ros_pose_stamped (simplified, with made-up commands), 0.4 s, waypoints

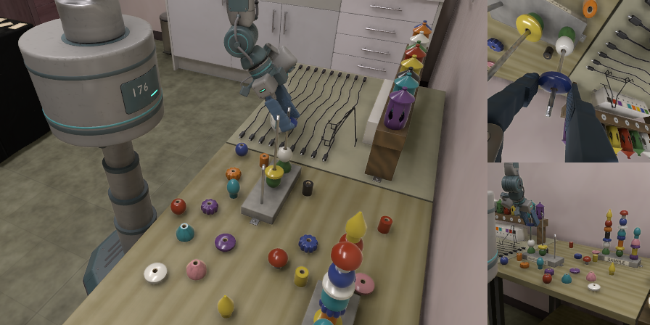R 551 146 201, 56 15 -82, -18 98 6, 50. Base. Camera 829 -688 731, -36 69 -62, 89 46 0
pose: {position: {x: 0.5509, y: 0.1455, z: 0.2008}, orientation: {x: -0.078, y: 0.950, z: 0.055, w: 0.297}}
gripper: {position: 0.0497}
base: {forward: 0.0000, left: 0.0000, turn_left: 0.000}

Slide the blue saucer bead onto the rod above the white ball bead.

pose: {position: {x: 0.5503, y: 0.1455, z: 0.1312}, orientation: {x: -0.077, y: 0.947, z: 0.057, w: 0.305}}
gripper: {position: 0.0402}
base: {forward: 0.0002, left: -0.0003, turn_left: 0.000}
